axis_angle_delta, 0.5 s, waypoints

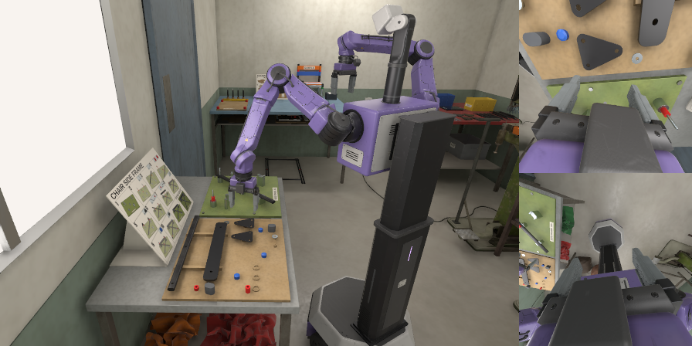R 357 -38 464, 0 0 -100, 0 -100 0, 94. L 223 540 74, 0 0 -100, 70 71 0, 89. Base. Camera -743 992 702, 80 -43 -41, -47 -88 1

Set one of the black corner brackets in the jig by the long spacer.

right position: 0.0 0.0 0.0
left position: -4.8 2.2 -2.5; rotation: 0.00 0.01 1.00 15.8
base: 0.0 0.0 0.0
